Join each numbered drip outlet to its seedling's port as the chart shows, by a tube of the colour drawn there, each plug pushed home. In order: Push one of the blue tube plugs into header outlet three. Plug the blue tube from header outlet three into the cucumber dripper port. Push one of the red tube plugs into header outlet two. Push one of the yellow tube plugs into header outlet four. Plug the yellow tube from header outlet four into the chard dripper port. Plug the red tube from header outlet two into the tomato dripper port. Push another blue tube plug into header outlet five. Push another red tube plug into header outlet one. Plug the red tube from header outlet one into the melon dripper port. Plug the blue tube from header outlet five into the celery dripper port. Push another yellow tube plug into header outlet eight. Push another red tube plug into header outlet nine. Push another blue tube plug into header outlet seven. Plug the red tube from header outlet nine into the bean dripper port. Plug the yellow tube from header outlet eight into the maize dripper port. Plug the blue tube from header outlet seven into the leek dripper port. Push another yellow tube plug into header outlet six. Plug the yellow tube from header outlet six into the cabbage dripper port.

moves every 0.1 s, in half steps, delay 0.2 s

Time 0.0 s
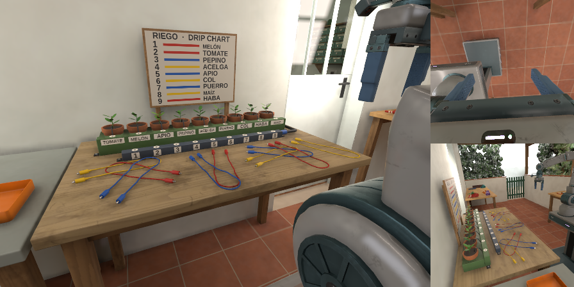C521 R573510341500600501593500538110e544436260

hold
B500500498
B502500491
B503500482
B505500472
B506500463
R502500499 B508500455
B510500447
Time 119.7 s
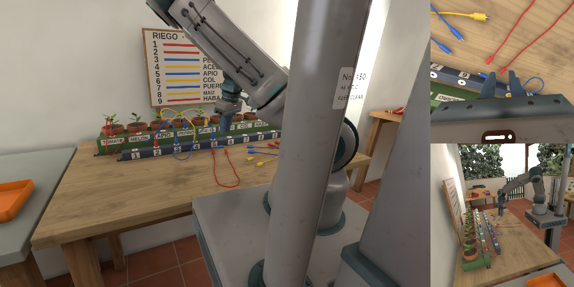C521 R508560445484597518427501431025e479465366

R510516483528560517500e484502444
R509532485531560511500e466526447
R506544489529558508500e446550453
R504540494524546505500
R504530498518532501500
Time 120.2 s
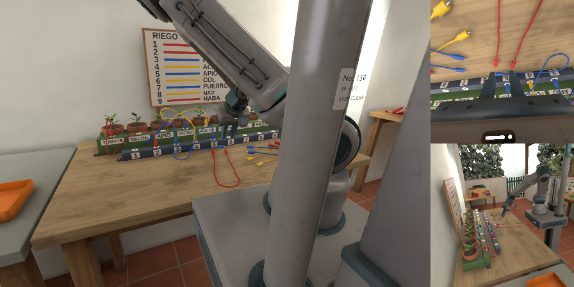C521 R511565442488587547403501474025e475465355

R502516499511516500500
hold
hold
hold
R485504517
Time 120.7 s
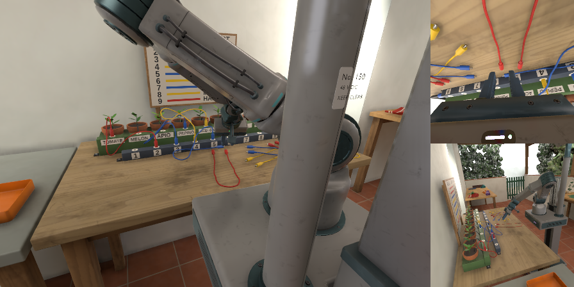C521 R511570441497581558400501494025e466475349

R469510534
R459520547
R458528550
R458540550e479544532
R460548546e474554532
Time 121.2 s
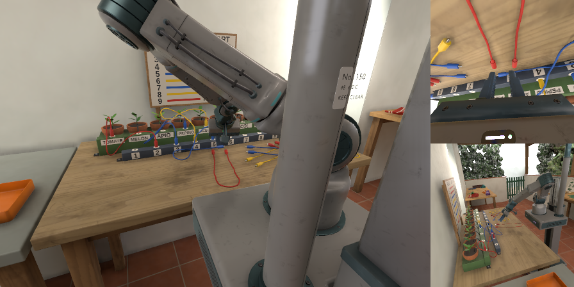C521 R503574449497581558400501494025e465479353

R470550532e476554527
R483546516e479550517
R495534504
R498522501
hold
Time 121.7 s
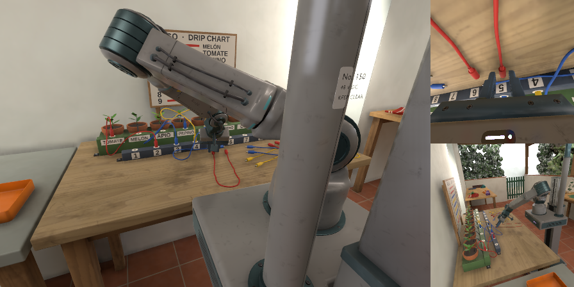C521 R497586456497582558400501494025e459491359

R500506500
hold
hold
R500504500
R500502500497500499475
hold
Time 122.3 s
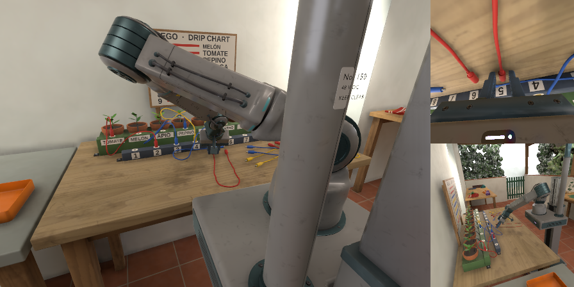C521 R497587456496581558400500494024e459492359

hold
hold
R504498500
R503486501500498500500
R498468501500494500500
R484446498491480499500e532436498
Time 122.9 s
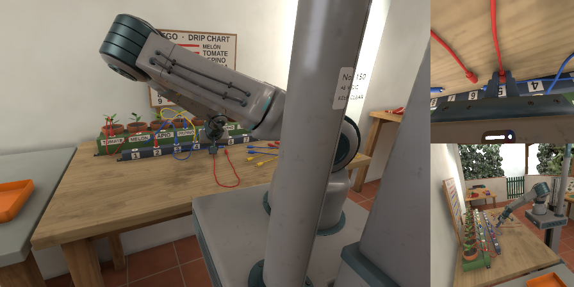C521 R497586456497582557400500493012e460490360

R470428495481464497500e554408504
R457416496476452495500e563402507
R450414494473444492500e556422505
R443416493471442488500e540450503
R443422493472442485500e526472505
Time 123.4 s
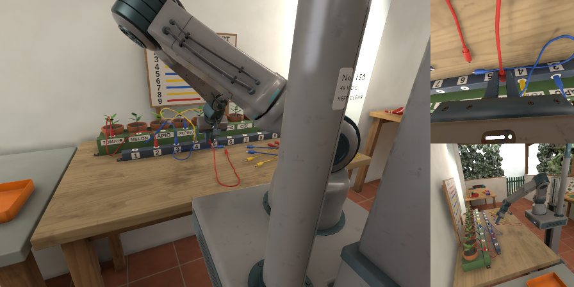C521 R490570456485588544406501466012e472471360

R445438492475442482500e511490511
R444460490477440479500e499506520
R442484491478440477500
R441496492481440475500
R441500492485442474500
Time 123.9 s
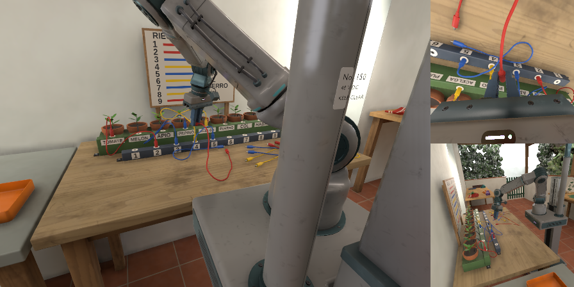C521 R477554454484597517433501426012e475468362

R441500492487442473500
R442502491491442471500
R443502493494440470500e471542499
R442500491499440470500e468544491
R441500492501442470500
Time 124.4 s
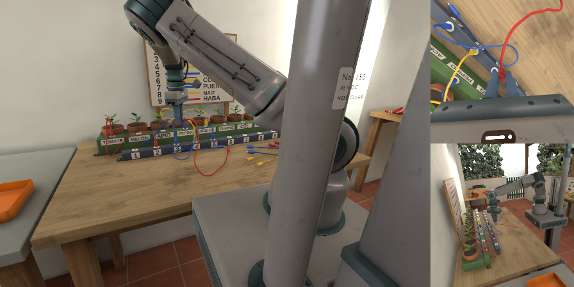C521 R460554451508600499485501401012e468478366

R442500491503442471500
R442500491508442471500
R442500491510442472500
R443500493515442472500
R443500493517440474500
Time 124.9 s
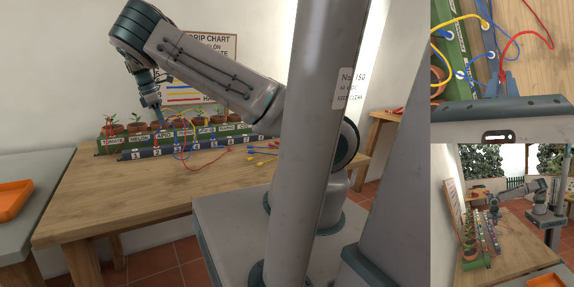C521 R445554449532594513538500408012e461487360

R442500491519440477500e479528437
R442500491521442478500
R443502493525442481500
R443512493526440483500
R447524491527440487500
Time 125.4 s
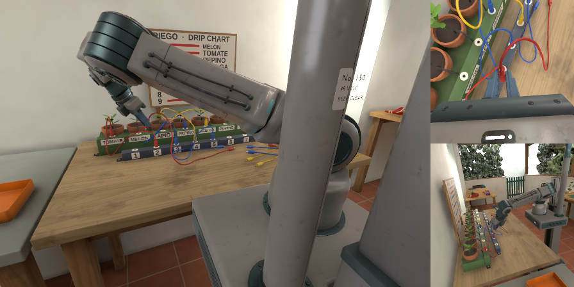C521 R431554447536583543577500436012e457493348

R456544492530442490500
R467556494529444492500
R483548496522456495500
R496532500516470498500
R500516500509484501500
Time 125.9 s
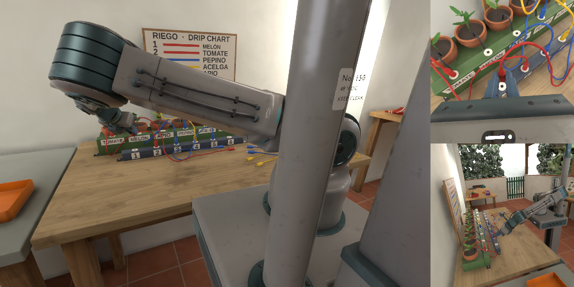C521 R418564445510562577599500488012e456501326

R500508500
hold
hold
hold
R500524500
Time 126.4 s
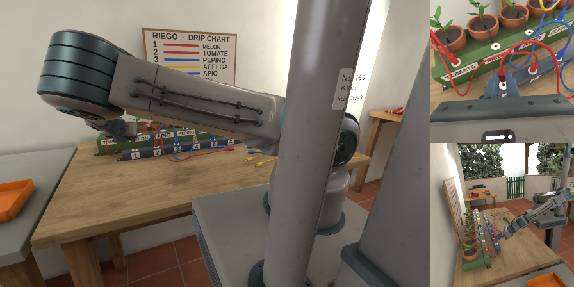C521 R417567445502558581600500498012e456502324

R500546500500498500500
R500544500
R502526499
R502510499
hold
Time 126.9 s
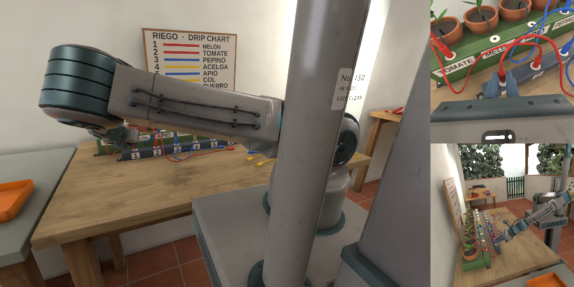C521 R417574445501558582600500498012e454507324

hold
hold
R500512500
R500520500
R500526500
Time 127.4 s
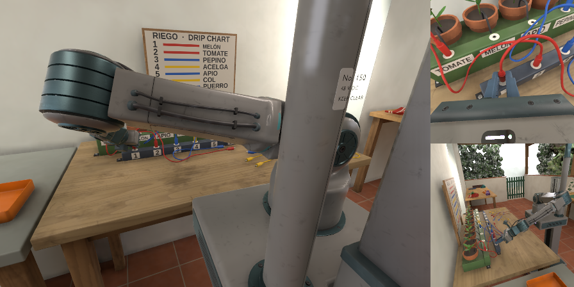C521 R417574445501558582600500499012e454507324

R501528502
R501524502
hold
hold
hold
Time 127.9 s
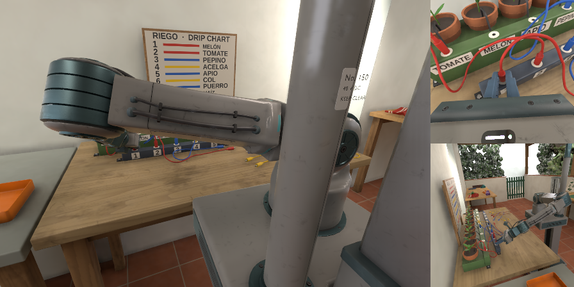C521 R417576445501556583600501499012e454510324

R500512500
R500504500
R500502500
hold
hold
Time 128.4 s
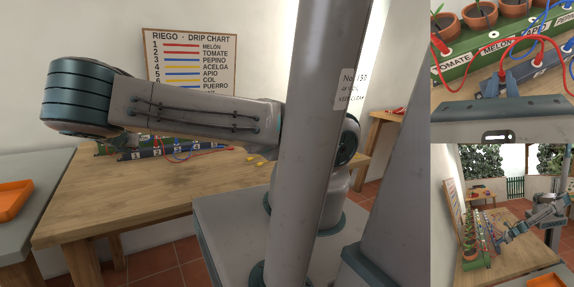C521 R417576445501557582600500499012e454509324

R500502500499500498513
hold
hold
hold
R500492496
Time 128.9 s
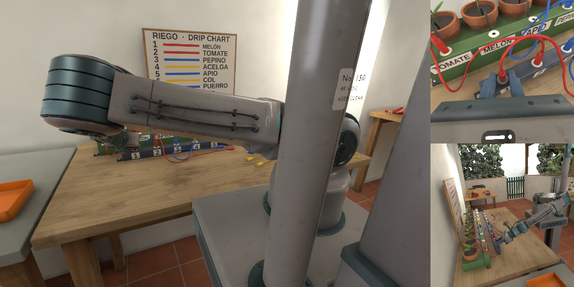C521 R417576445502558582600499499025e454509324

R499482487501500502500
R506464478496494502500
R515448468489486500500
R532440468480478499500
R549444472473468498500e572334540
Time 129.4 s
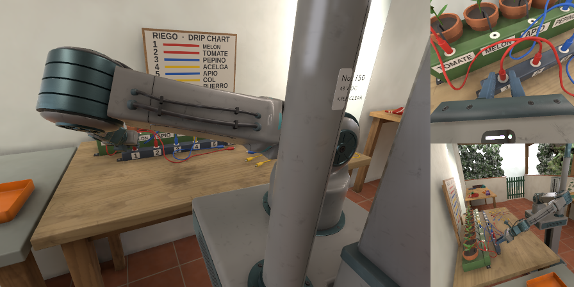C521 R417573442500558581600500500025e455504322

R563454481467462494500e594326576
R572470492464458491500e613334618
R579486503463456489500e629360648
R580494511464454486500e627396647
R580494511463452483500e611434625
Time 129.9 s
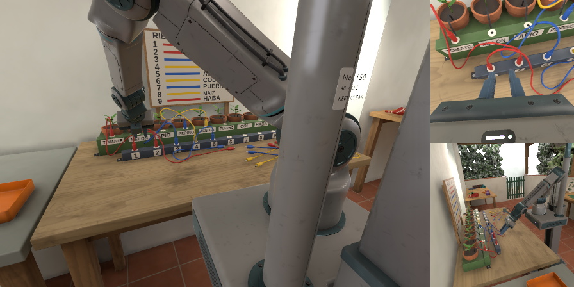C521 R431560436482576562596499529025e475464337

R580496511463450478500e591460601
R583498512467450477500e568482582
R586500515468450474500
R585502513470452469500
R586502515473452466500
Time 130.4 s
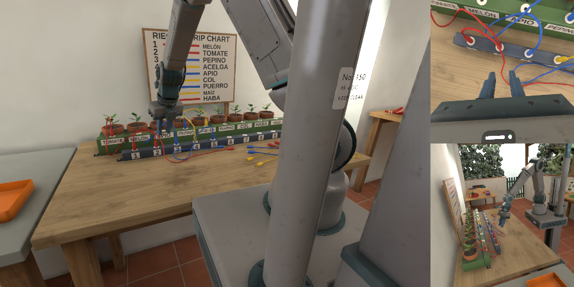C521 R454558439478595524572500569025e504447369

R585502513477450464500
R586502515481450463500
R586502515484452461500
R585502513488452460500
R585502513492452458500e479516506
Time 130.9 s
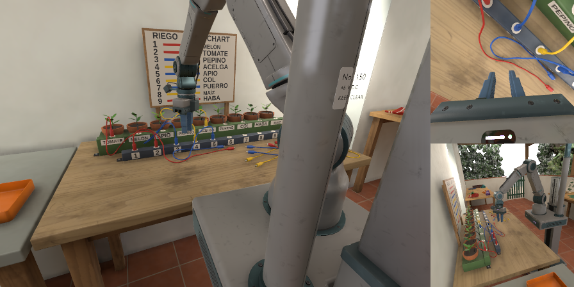C521 R474559443501600500538500592025e505449378

R585504513495452457500e476514499
R583506514498452458500e475510493
R585522513502452458500
R583540512507450458500
R567558510511450459500
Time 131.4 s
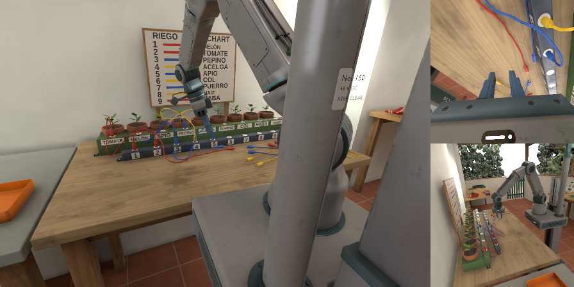C521 R498560447540592503491500600025e499453379

R548566506513452462500
R528556504514460471500
R512536502511472480500
R502518499506486489500
hold
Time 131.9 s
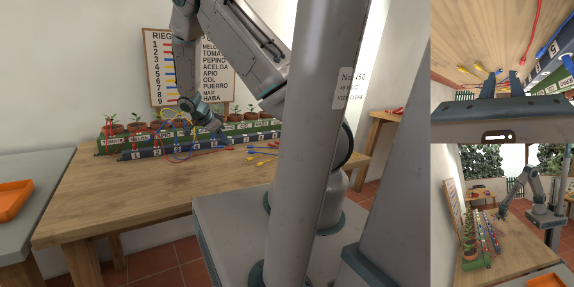C521 R511573448560575529455501589025e487461376

hold
hold
R506508519
R512518540
R518526555500498500500
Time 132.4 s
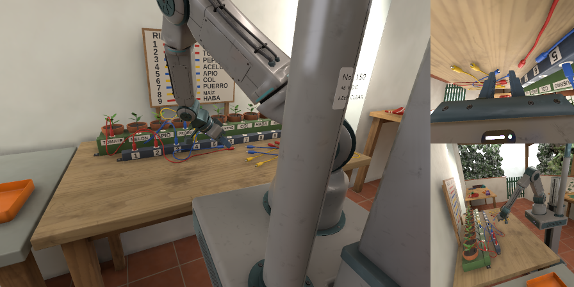C521 R512575448561571535450501587025e482464374

R519528557
R518528555
R515530554
R511528537
R506526519503498501500
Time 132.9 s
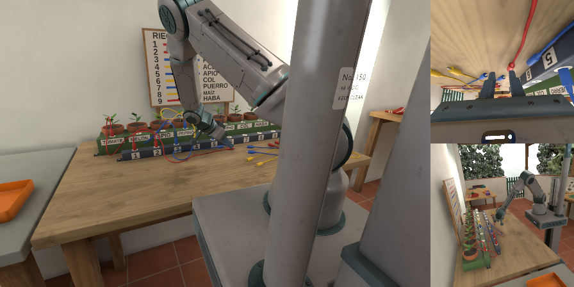C521 R516581461561571535449501586025e481471385

R502518506
R501512502
hold
hold
R498504501498500501500
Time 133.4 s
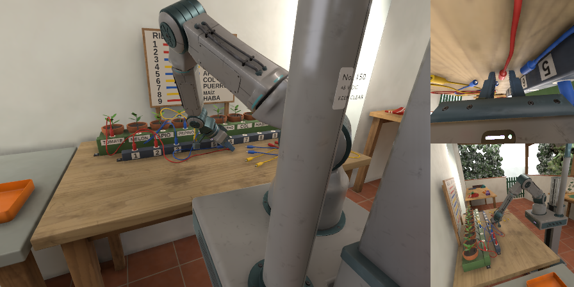C521 R517586466561570537449500586025e480477389

R498502501498500501475
hold
hold
hold
R502500499
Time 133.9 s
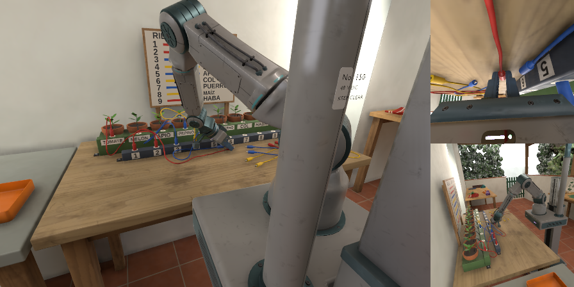C521 R517586467561571536449500586013e480477389

R504490500
R504472498499504503500
R487444490496512510500
R468424474489522520500
R442424452486530529500e568426481
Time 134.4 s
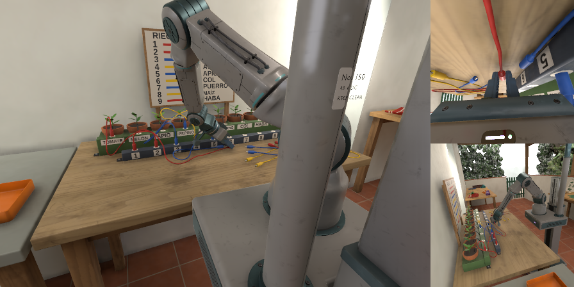C521 R517583466560572535451500587013e482474389

R419438434486536534500
R400454424487538538500
R396464424490538539500
R392466430492538540500
R388464436494538539500
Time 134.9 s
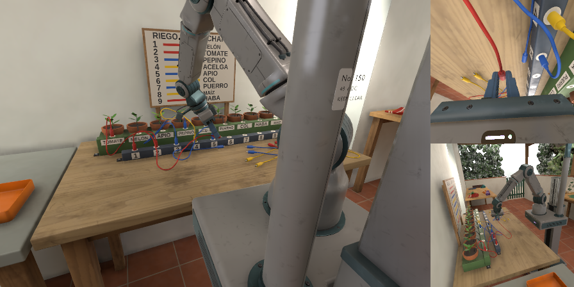C521 R496566450541591509480499598013e498456383

R384462443497538540500
R381460451499538539500
R378458459501538540500e508482471
R377458468505538539500
R376460486509538539500
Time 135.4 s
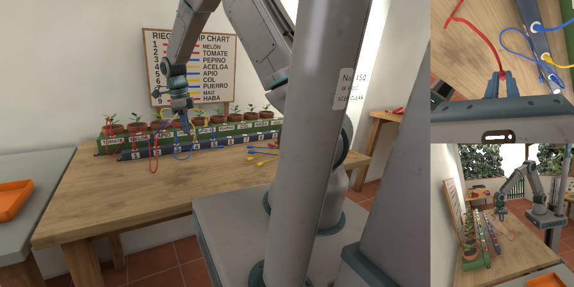C521 R469557437512599499511500599013e503450377

R374464504511536539500
R380468534513536538500
R388476558515538537500
R403484585519538536500
R416492601522538534500
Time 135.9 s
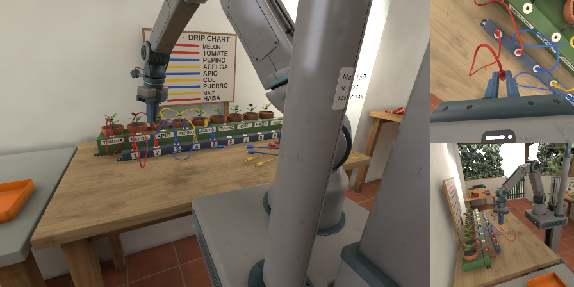C521 R437547438480597510543500590013e501449373

R428506611526538533500
R437524610528538532500
R453552586529536529500
R471574555530536527500
R487568522525530520500
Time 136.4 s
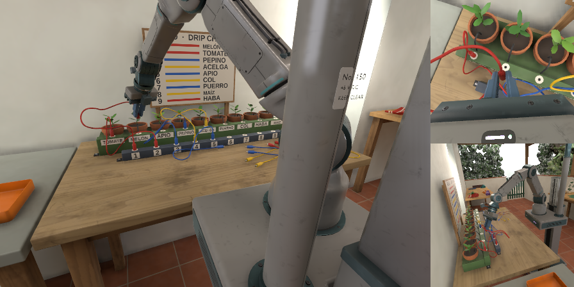C521 R416551465461582542573500569013e488462380

R499546503518520512500
R506522498509510507500
hold
hold
hold
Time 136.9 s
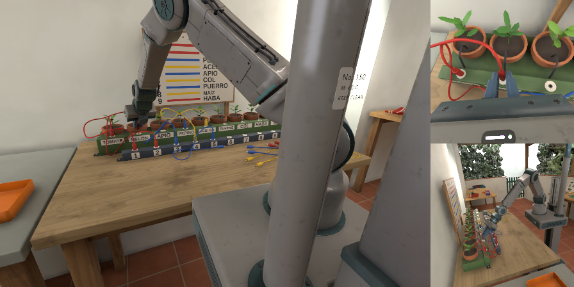C521 R415561468460571558583501556013e481467377

hold
hold
R499508498
R499516498
R500520500
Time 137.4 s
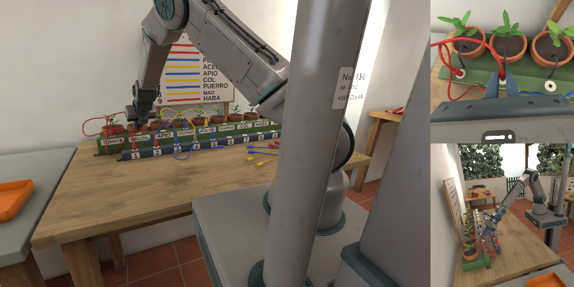C521 R415561468460571558583501556013e481467377

R500516500
R502512499
hold
hold
hold
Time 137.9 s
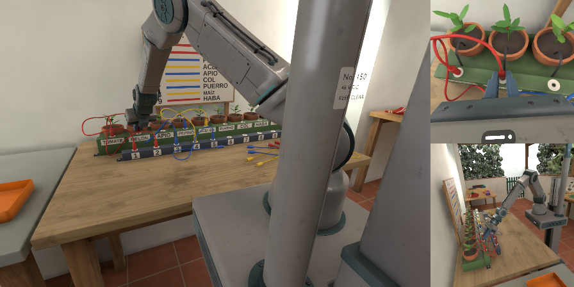C521 R415564468460570559583501556013e480468378

R502516499
R502524499
R500530500
R501532502
hold
R500524500
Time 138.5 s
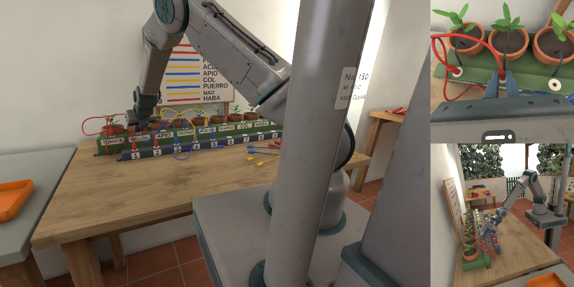C521 R415565468459570559583501556013e480469379

hold
hold
R500512500
R500504500
R500502500
hold
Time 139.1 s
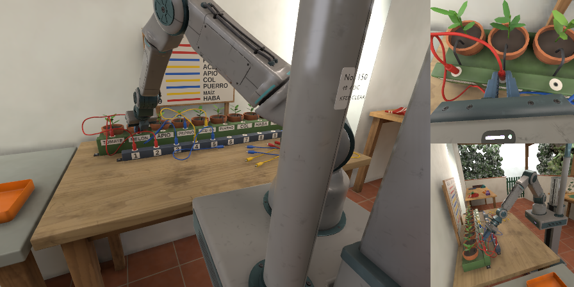C521 R415566468459570559583501556013e480469379

hold
R500502500499500498513
hold
hold
hold
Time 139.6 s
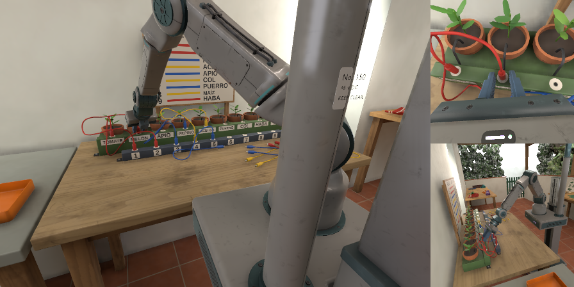C521 R415566468460571558583500556026e480469379

R503492497
R505482491
R520462485
R539444480495502498500
R570432480488506492500
R599432484482508488500
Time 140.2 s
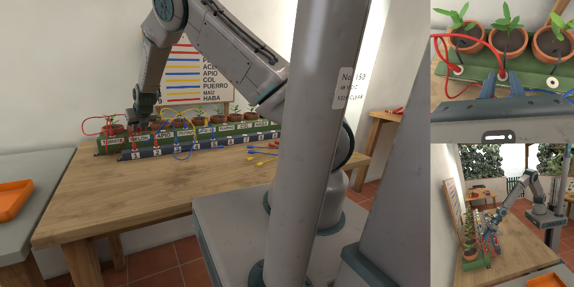C521 R416562466460571558583500556026e481466376

R620444492477510486505e555446471
R629466504475512486500e549462489
R626486512475512486510e543474506
R623496517475512486500e538482519
R624502519475512486505e534490525
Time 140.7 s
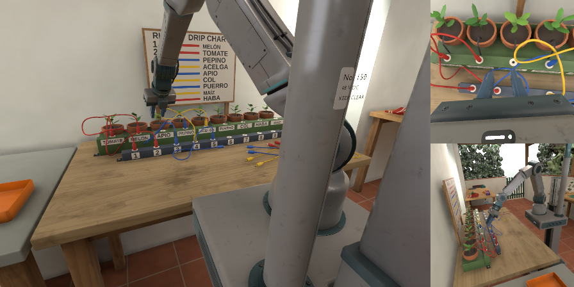C521 R442548463471583548586501550031e495452369

R622508518475512486500e530496531
R622524519473512487505
R622542519473512487500
R622562518474512489505
R617574517474512489500
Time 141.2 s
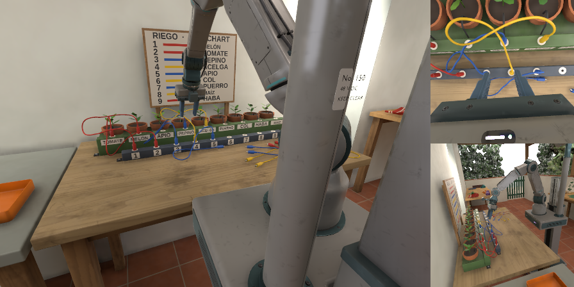C521 R477550468487595529592501540046e505451380

R606578515475512491505
R583576514475512491500
R552560507477510492505
R525540503483508494500
R509522501490506497500
